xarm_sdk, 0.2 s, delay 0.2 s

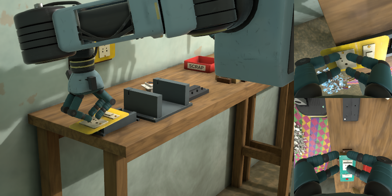R 394 -432 144, 0 0 -100, 100 0 0, 14, tips 19 -15 109, 19 15 109, -19 15 109, -19 -15 110. L 449 155 31, -11 -4 -99, -29 -95 7, 11, tips 19 14 109, 19 -13 109, -19 -13 109, -19 14 109. Base. Camera -313 898 434, 59 -75 -31, -79 -62 0
right.set_servo_cartesian([393.7, -432.2, 144.0, 180.0, 0.2, 90.1])
right.set_gripper_position(105)
right.move_thumb(18.6, -15.0, 109.3)
right.move_index(18.6, 14.9, 109.3)
right.move_middle(-18.6, 15.1, 109.2)
right.move_ring(-18.6, -15.4, 109.5)
left.set_servo_cartesian([449.5, 154.5, 31.3, 176.0, 5.1, -17.2])
left.set_gripper_position(83)
left.move_thumb(18.6, 13.8, 109.5)
left.move_index(18.6, -13.3, 109.0)
left.move_middle(-18.6, -12.9, 109.3)
left.move_ring(-18.6, 13.5, 109.0)
base.move(0.0, 0.0, 0.0)

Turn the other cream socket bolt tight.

right.set_servo_cartesian([393.8, -432.5, 143.8, 180.0, 0.1, 90.1])
right.set_gripper_position(102)
right.move_thumb(18.6, -15.0, 109.2)
right.move_index(18.6, 15.0, 109.2)
right.move_middle(-18.6, 15.6, 109.4)
right.move_ring(-18.6, -15.4, 109.6)
left.set_servo_cartesian([449.0, 149.9, 32.5, 176.0, 6.3, -5.2])
left.set_gripper_position(93)
left.move_thumb(18.6, 14.3, 109.5)
left.move_index(18.6, -14.2, 109.0)
left.move_middle(-18.6, -13.8, 109.3)
left.move_ring(-18.6, 14.4, 109.0)
